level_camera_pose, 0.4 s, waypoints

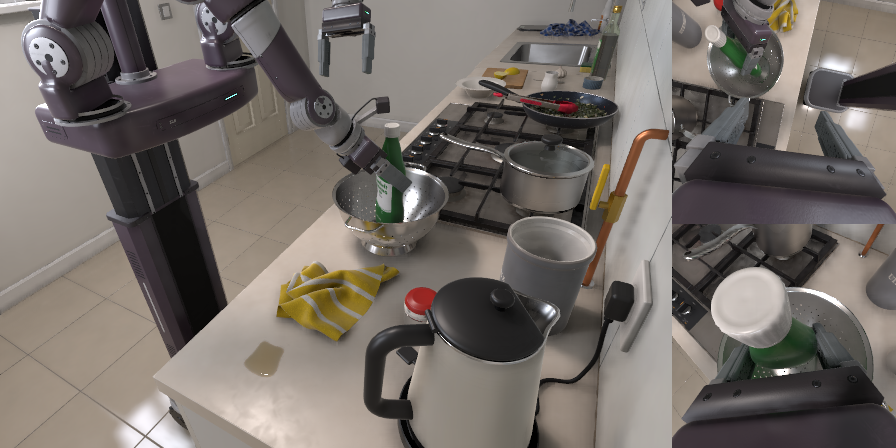R 97 392 753, 67 71 21, 31 -1 -95, 77. L 7 221 930, -8 91 -41, -88 13 46, 94. Camera 553, -3 56 83, 100 6 0
R524598438567571521531499405077 L502555483492591459412513546094

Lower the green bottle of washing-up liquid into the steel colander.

R524603438567571521531499405067
